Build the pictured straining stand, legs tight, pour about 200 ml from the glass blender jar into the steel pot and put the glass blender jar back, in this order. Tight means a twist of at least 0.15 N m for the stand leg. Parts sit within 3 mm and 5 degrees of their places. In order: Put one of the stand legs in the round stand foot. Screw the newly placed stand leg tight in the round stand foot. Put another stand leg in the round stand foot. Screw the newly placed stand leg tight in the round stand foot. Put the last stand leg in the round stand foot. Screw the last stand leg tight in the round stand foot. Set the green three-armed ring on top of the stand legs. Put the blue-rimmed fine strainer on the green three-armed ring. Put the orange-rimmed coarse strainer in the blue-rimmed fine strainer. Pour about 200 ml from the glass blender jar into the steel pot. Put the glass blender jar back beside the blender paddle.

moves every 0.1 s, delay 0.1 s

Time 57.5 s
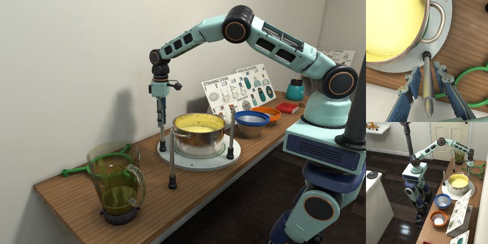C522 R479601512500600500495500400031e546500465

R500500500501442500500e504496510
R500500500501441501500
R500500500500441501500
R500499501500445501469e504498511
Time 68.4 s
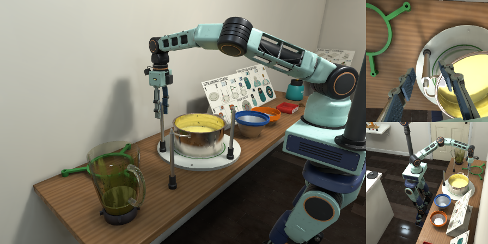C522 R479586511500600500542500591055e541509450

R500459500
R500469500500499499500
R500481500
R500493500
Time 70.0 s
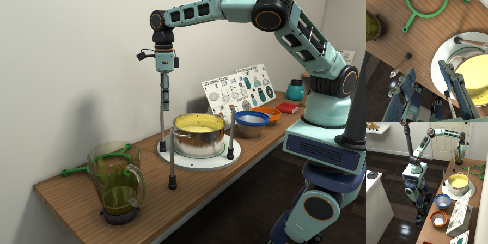C522 R486567471500600500482500598055e558489424

R511502449500478500500
R510503451500480499500
R507503461500484499500
R505503473499488500500e510499489
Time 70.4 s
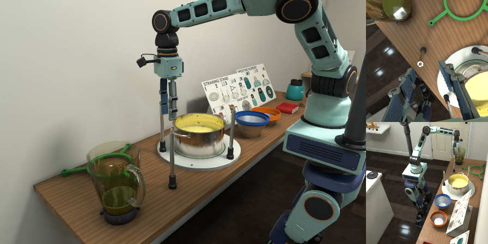C522 R490568449500600500452500588055e568484414

R503502487499494500500e505501494
hold
hold
hold
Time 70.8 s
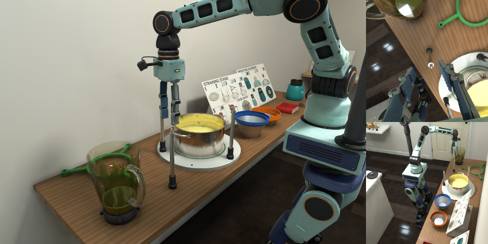C522 R491568444500600500445500584055e571484411

R501509504
R502519508
R502529509
R501536506
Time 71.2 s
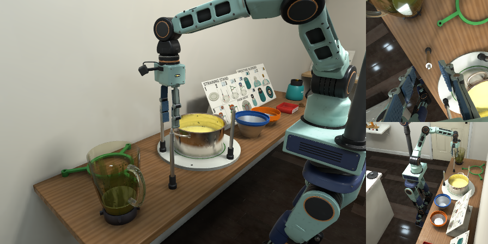C522 R492574446500600500445500584055e570485411

R500539503
R500540501
R501541500e489517494
R500540500e489518494
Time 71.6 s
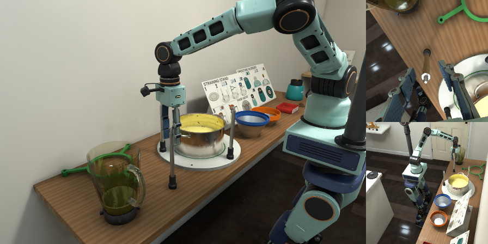C522 R492591448500600500445500584055e565490410

R500532500e491514497
R500523500e494510498
R501511500
hold
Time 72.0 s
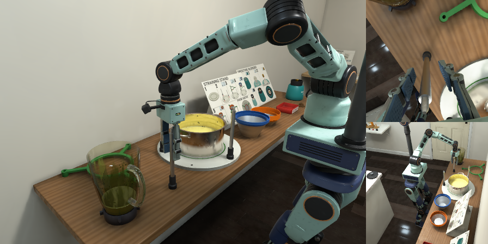C522 R492604447500600500445500584055e561497409

hold
R500500500500500500460
R500500500500500500460
R500500500500500500460
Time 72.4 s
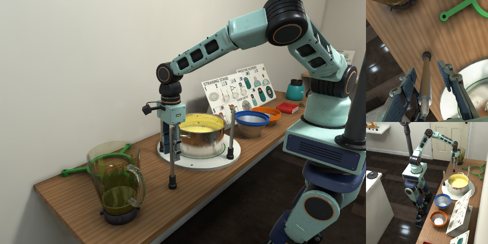C522 R492604448500600500445500584047e561497409

R500500500500500500460
hold
hold
hold
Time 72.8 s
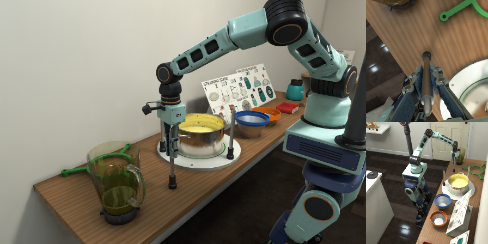C522 R492604448500600500445500584015e561497409

hold
hold
hold
R500493500
R500484500
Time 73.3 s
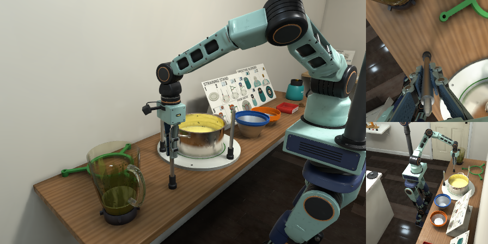C522 R492604448500600500445500584015e561497409

R499475500
R499469500
R500466500
R500468500
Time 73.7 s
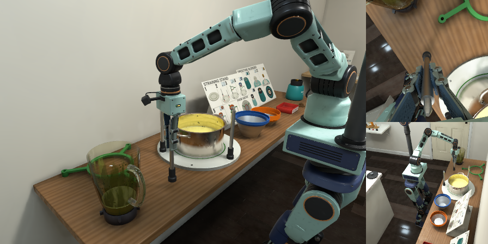C522 R492595447500600500445500584015e564492409

R500476500
R500484500e504497499
R500491500
hold
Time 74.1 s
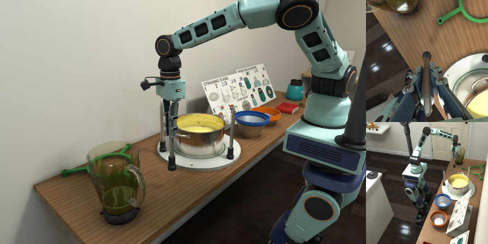C522 R492584448500600500445500584015e567488410

hold
hold
R503494510500490500500
R506487522500478500500
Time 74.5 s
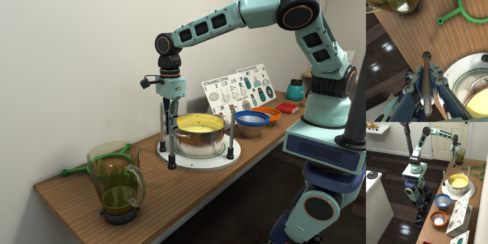C522 R492583448500600500443500582015e567488410

R509480534500468500500
R512477540500461500500
R513475543500457500500
R513473545500455500500e508478533
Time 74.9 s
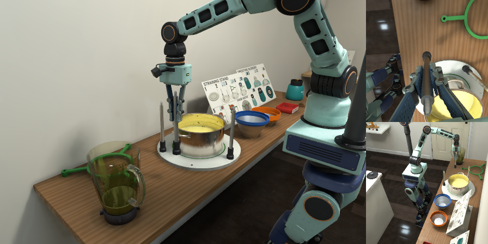C522 R497574463500600500410500544015e569480420

R513473546500455500500e508481533
R514475546500454500500e509483533
R514479547500454500500e508486533
R514482548500452500500e506488533
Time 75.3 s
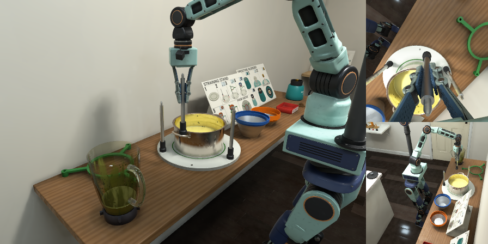C522 R504563483500600500403500476015e573471435

R514489549500450500500e504492532
R515495551500450501500e503495532
R515498551500450501500e502497531
R515499551501449501500e501499531
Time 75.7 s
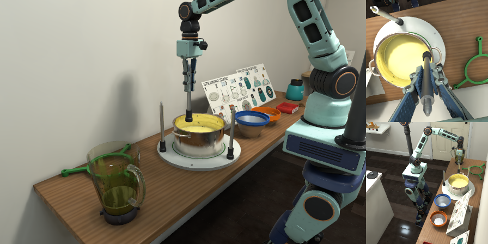C522 R510559505500600499445499416015e575467450

R515500552501448500500e500501531
R515499551501449500500e500503532
R516500551501449501500e500504532
R515500551500449501500
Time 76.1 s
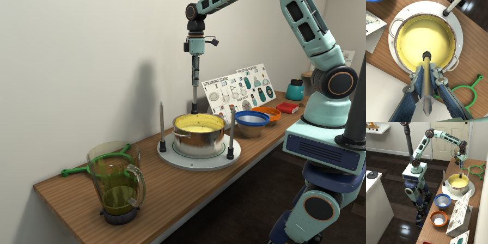C522 R517559527501600499520499402015e575468464

R515500552501449501500
R516501551501449501500
R516503550501449501500
R515506550501450501500
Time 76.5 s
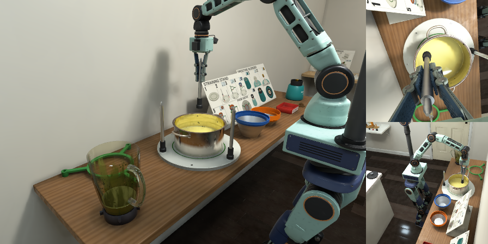C522 R525559549500600500583499444015e576471480

R513517544501456501500e499517532
R511527535501464501500e498516526
R506529521501477501500e498512518
R503524509501490501500
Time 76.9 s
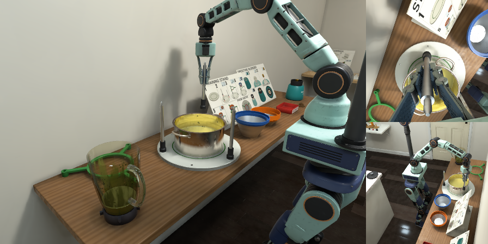C522 R531568567500600499600500502015e576478494

R501514501
hold
hold
R500500500
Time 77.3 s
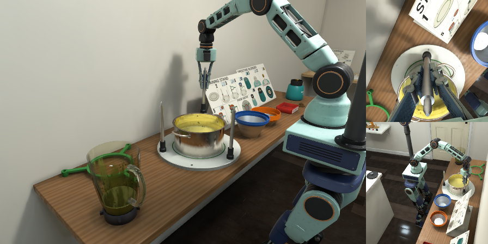C522 R531573568500600500600500507015e576480497

R500502500
R502509501
R503519501
R504528501
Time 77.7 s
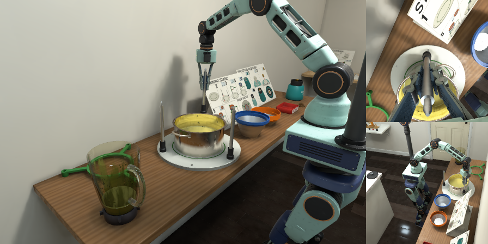C522 R531576568500600500600500506015e576480497

R503532501
R503534501
R501531501
R501525500
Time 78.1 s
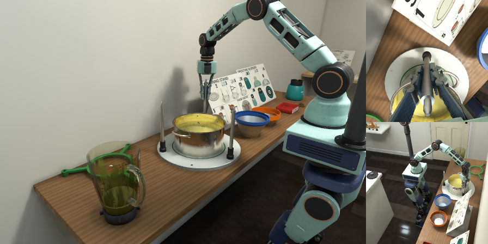C522 R533590569500600500600500507015e574484500

R500516500500500500500e493507501
R500512499e494506500
R499509499
R501508500
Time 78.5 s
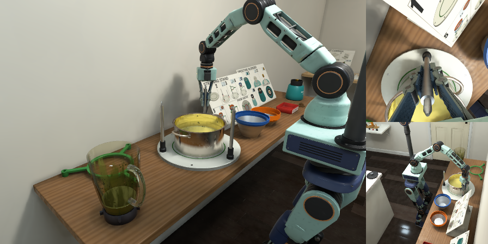C522 R532597569500600500600500507015e571487501

R501508500
R499507500
R499505501
hold
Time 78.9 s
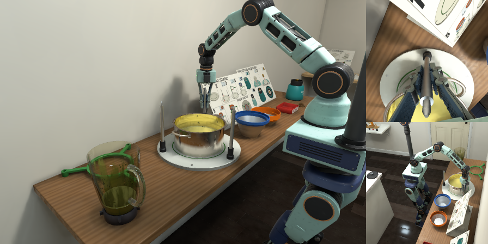C522 R532600568500600500600500507015e571489502

hold
R500505501500525500500
R500505501500550500500
R499505501499558499500e486508491
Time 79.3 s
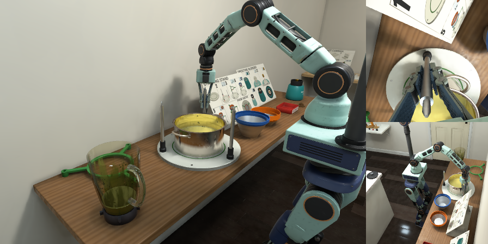C522 R532600568500600500598500481014e570489501

R499505501499559499500e484509490
R499505501500560499500e485509490
R499505501500559499500e485510490
R499505501500559499500e485511491
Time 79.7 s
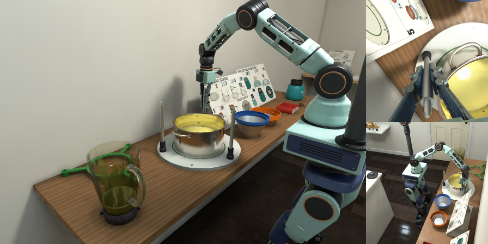C522 R532600568500600500547500412014e564492497

R499505501500559499500e486511491
R499506502500560499500e486512492
R499506502499561499500e486513492
R499506502499560499500e487514492
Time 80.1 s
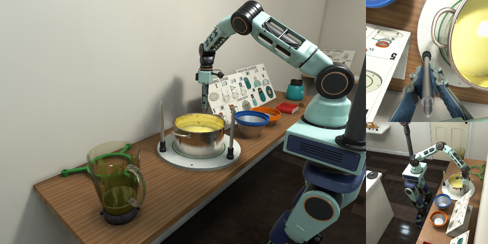C522 R532600568500600500461500408014e559495493

R499506502499560499500e488514493
R499506502499559499500e488515493
R499506502500559499500
R499506502500559499500
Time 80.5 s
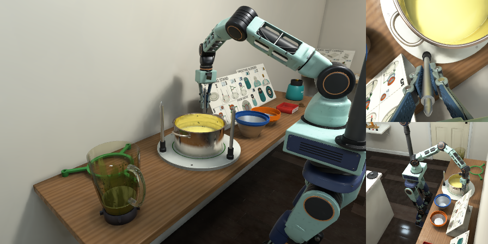C522 R532599568500600500404500473014e554500489

R500506502500560499500
R500506502500560499500e489516494
R500506502500560499500e488518494
R500506502499560499500e490517495
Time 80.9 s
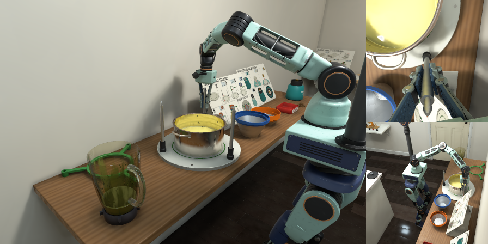C522 R532599568499600500419499559014e550505487

R500506502499559499500e492516496
R500506502500559498500e492515496
R500506501500560498500e493514496
R500506501500560499500e493514497
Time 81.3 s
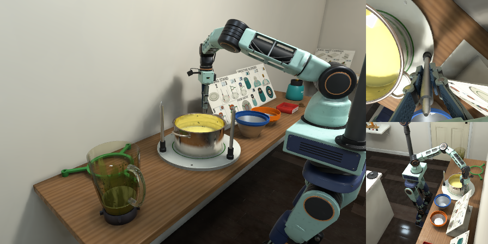C522 R532599568500600500494500600014e546510484

R501507501500556499516e494513497
R500507501499535499500e496511499
Re498507500
R500499500500502500500
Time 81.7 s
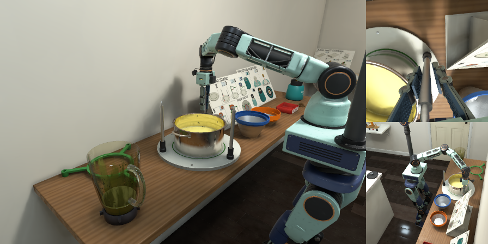C522 R532601569500600500556500583031e544515483

R500499500501496500500
R500500500500475500500
R500500500500453500500
R500499501500443501500e505490503
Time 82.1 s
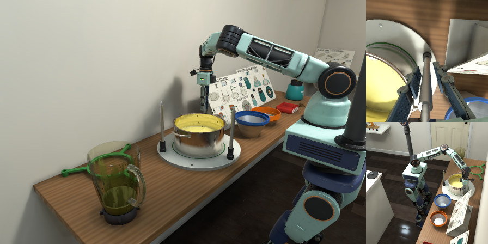C522 R532601569500600500533500594031e545514484

R500499499500441501500
R499500500501441501500
R500500500501441500500
R500499500500441500500e507490505
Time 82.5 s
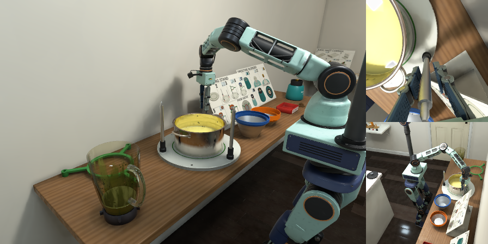C522 R532601569500600500447500585031e547509485

R500499500500441500500
R500500500500441501500
R500500500500441501500e508489506
R500500500500442500500
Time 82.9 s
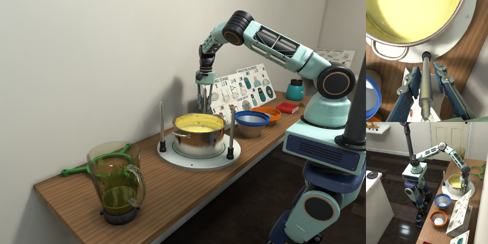C522 R532601569500600500401500512031e551504488

R500500500501441500500
R500500500500441501500
R500499500500441501500e510491508
R500499500500441500500
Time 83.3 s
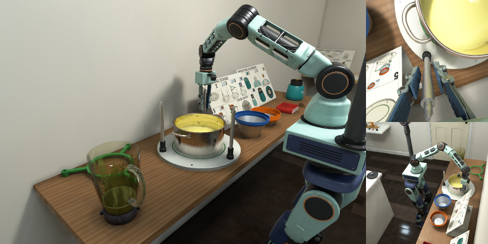C522 R532601569500600500429500430031e555499491

R500500500501441500500
R500499501501441501500
R500500500500441501500e511492509
R500500500500442500500
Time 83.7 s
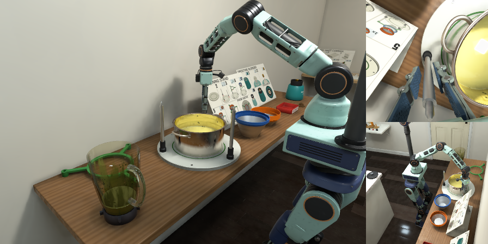C522 R532601569500600500511500401031e561494495

R500500500501441500500
R500499500500441501500e512493509
R500499500500446501469
R500500500500466500500
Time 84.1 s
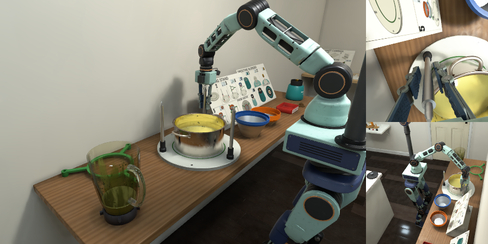C522 R532601569500600500584500446031e565492499

R500500500500488500500
hold
hold
hold
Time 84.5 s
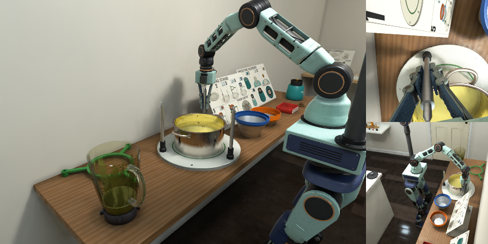C522 R532601569500600500593499464015e567491500

R499500500500505500500
R499500500500525500500
R499500500500548500500
R499500500500558500500e486507489
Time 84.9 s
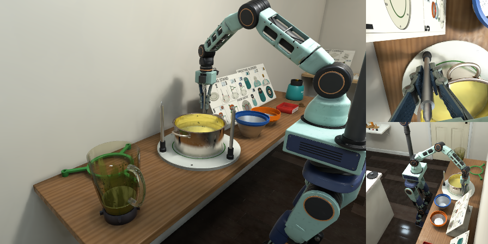C522 R532601568500600500581500442014e567491500

R499500501500559499500
R498500501500560499500
R498500501500561499500e485511490
R498500501499560500500
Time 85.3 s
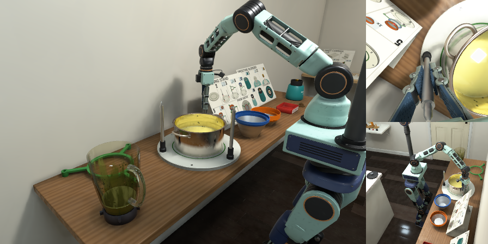C522 R532601568500600500506500400014e561494495

R498501502500560500500
R498501502500561500500e487513492
R498501502499561499500
R498501502500560499500
